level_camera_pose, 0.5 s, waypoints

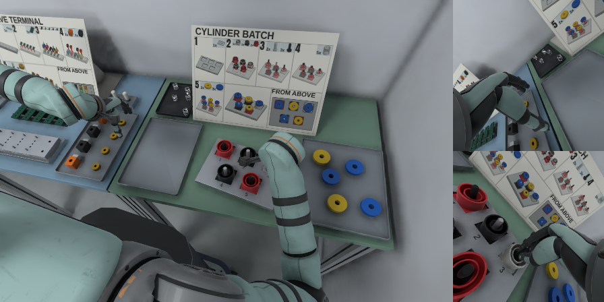R 86 599 361, 0 100 0, 22 0 98, 3, tips 12 32 104, 21 47 105, 5 48 105. L -344 531 465, 1 100 0, -5 0 -100, 76, tips 13 6 104, 17 -83 105, 3 -83 105. Base. Camera 661, -7 83 55, 100 8 0
R522650340500600500522500598003t500500500i500500500m500500500 L414633366501600500495500400076t500500500i500500500m500500500 B500500500

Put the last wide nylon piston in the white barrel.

R521651340500600500522500598000t503510497i498493497m500494497
